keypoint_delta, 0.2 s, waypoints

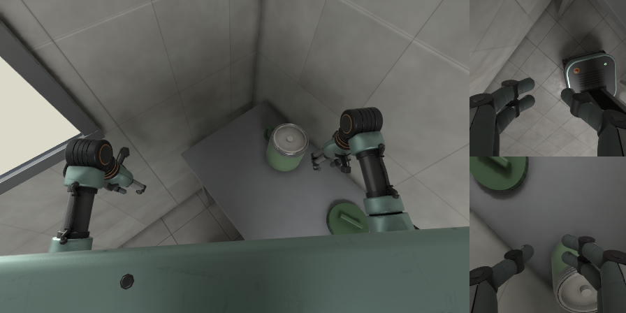R 303 686 331, 0 100 0, -100 0 -6, 33, tips 0 -26 145, 12 25 147, -12 25 146. L -323 689 245, 0 100 0, 97 0 -23, 31, tips 0 25 145, 12 -24 146, -12 -23 146. Base. Camera 1659, 0 89 46, 100 0 0

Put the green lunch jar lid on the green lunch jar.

R504504507504500498496500498t500500500i500500500m500500500 L503502506506500499498500501t500500500i500500500m500500500 B499501500
